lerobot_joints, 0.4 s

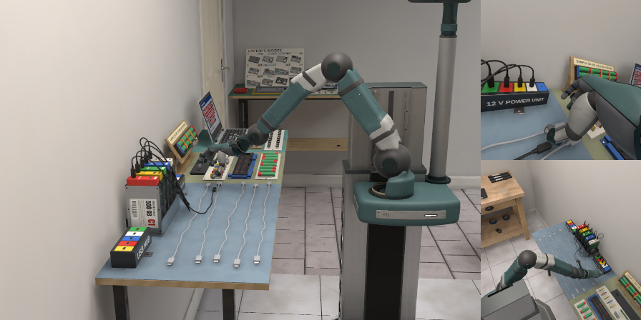R joints 108 26 111 -16 33, -109 -616 66, 18 -49 -85, -68 -69 25, 42, tips 15 7 119, 15 86 120, 6 43 74. Torso joints 494. Base. Camera 1790 -327 681, -95 -8 -29, -8 100 -2
{"j1.pos": 108.1, "j2.pos": 26.4, "j3.pos": 111.4, "j4.pos": -15.8, "j5.pos": 32.8, "grip.pos": 44, "thumb_x.pos": 15.5, "thumb_y.pos": 7.3, "thumb_z.pos": 119.3, "index_x.pos": 15.2, "index_y.pos": 86.3, "index_z.pos": 120.3, "middle_x.pos": 6.3, "middle_y.pos": 43.2, "middle_z.pos": 74.0, "t1.pos": 494.1, "forward.pos": 0.0, "left.pos": 0.0, "turn_left.pos": 0.0}

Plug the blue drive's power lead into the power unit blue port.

{"j1.pos": 108.2, "j2.pos": 25.2, "j3.pos": 107.9, "j4.pos": -2.3, "j5.pos": 17.8, "grip.pos": 44, "thumb_x.pos": 15.6, "thumb_y.pos": 7.2, "thumb_z.pos": 119.3, "index_x.pos": 15.4, "index_y.pos": 85.5, "index_z.pos": 120.0, "middle_x.pos": 6.2, "middle_y.pos": 43.4, "middle_z.pos": 73.6, "t1.pos": 494.1, "forward.pos": 0.0, "left.pos": 0.0, "turn_left.pos": 0.0}
